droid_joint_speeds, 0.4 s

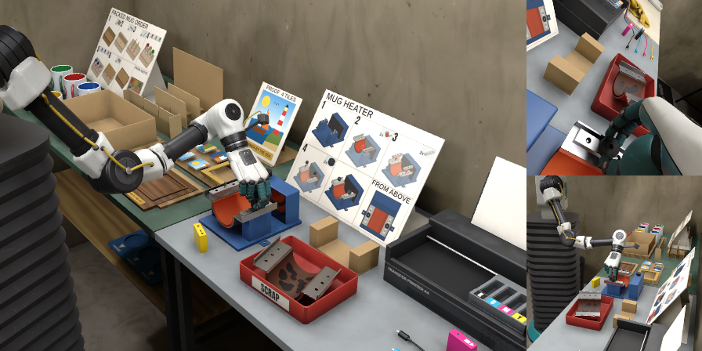R joints 19 25 77 -13 -105 98, 407 -512 109, 0 1 -100, -36 -93 -1, 19, tips 16 30 124, 23 66 125, 6 62 124, -10 43 56, -22 42 51. Torso joints 440. Base. Camera -769 -1297 952, 74 48 -48, 54 -84 0

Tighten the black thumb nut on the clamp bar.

[0.27, -0.04, -0.40, 0.05, -0.22, 0.57, 0.79, -0.010, -0.049, 0.016, 0.003, 0.028, 0.008, 0.000, 0.017, 0.005, 0.000, 0.000, 0.000, 0.000, 0.000, 0.000, 0.000, 0.000, 0.000, 0.000]
